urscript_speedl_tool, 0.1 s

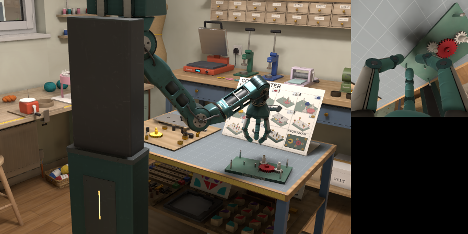R 339 552 1534, 0 100 0, -29 0 -96, 28, tips 0 -22 153, 19 11 153, -19 11 153. Base. Camera 651, 1 29 96, 100 -2 0

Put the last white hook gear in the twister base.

speedl(in_tool([-0.168, -0.178, 0.001, -0.01, -0.01, -0.17]), a=5)
rq_move(208)
set_thumb([0.000, 0.000, 0.000])
set_index([0.000, 0.000, 0.000])
set_middle([0.000, 0.000, 0.000])
set_base([0.000, 0.000, 0.00])
